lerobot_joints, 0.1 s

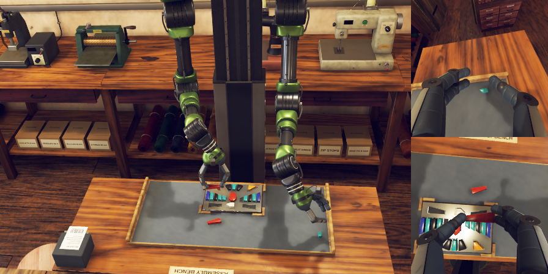R joints -13 -9 109 35 -76 85, 483 -80 1007, 42 -1 -91, 13 -99 7, 46, tips 0 -32 145, 12 28 146, -12 34 147. L joints -3 15 74 -35 -53 164, 623 341 999, -1 70 -71, 96 -18 -20, 34, tips 0 26 145, 12 -25 146, -12 -25 147. Torso joints 827. Base. Camera 1913 122 2356, -78 -12 -61, -10 99 -7
{"right_j1.pos": -13.1, "right_j2.pos": -8.7, "right_j3.pos": 108.8, "right_j4.pos": 34.8, "right_j5.pos": -75.9, "right_j6.pos": 84.6, "right_grip.pos": 37, "right_thumb_x.pos": 0.0, "right_thumb_y.pos": -32.1, "right_thumb_z.pos": 145.2, "right_index_x.pos": 11.5, "right_index_y.pos": 28.3, "right_index_z.pos": 146.0, "right_middle_x.pos": -11.5, "right_middle_y.pos": 33.8, "right_middle_z.pos": 146.7, "left_j1.pos": -2.9, "left_j2.pos": 15.1, "left_j3.pos": 73.7, "left_j4.pos": -34.6, "left_j5.pos": -52.8, "left_j6.pos": 164.2, "left_grip.pos": 27, "left_thumb_x.pos": 0.0, "left_thumb_y.pos": 26.0, "left_thumb_z.pos": 145.0, "left_index_x.pos": 11.5, "left_index_y.pos": -24.6, "left_index_z.pos": 146.5, "left_middle_x.pos": -11.5, "left_middle_y.pos": -24.7, "left_middle_z.pos": 146.8, "t1.pos": 827.3, "forward.pos": 0.0, "left.pos": 0.0, "turn_left.pos": 0.0}

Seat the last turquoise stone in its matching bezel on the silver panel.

{"right_j1.pos": -13.1, "right_j2.pos": -8.7, "right_j3.pos": 108.3, "right_j4.pos": 34.9, "right_j5.pos": -75.6, "right_j6.pos": 84.3, "right_grip.pos": 25, "right_thumb_x.pos": 0.0, "right_thumb_y.pos": -29.0, "right_thumb_z.pos": 144.6, "right_index_x.pos": 11.5, "right_index_y.pos": 28.2, "right_index_z.pos": 146.1, "right_middle_x.pos": -11.5, "right_middle_y.pos": 28.1, "right_middle_z.pos": 145.8, "left_j1.pos": -2.9, "left_j2.pos": 15.2, "left_j3.pos": 73.0, "left_j4.pos": -34.9, "left_j5.pos": -52.3, "left_j6.pos": 164.6, "left_grip.pos": 26, "left_thumb_x.pos": 0.0, "left_thumb_y.pos": 26.0, "left_thumb_z.pos": 145.0, "left_index_x.pos": 11.5, "left_index_y.pos": -24.6, "left_index_z.pos": 146.4, "left_middle_x.pos": -11.5, "left_middle_y.pos": -24.6, "left_middle_z.pos": 146.0, "t1.pos": 813.0, "forward.pos": -0.1, "left.pos": 0.0, "turn_left.pos": 0.0}
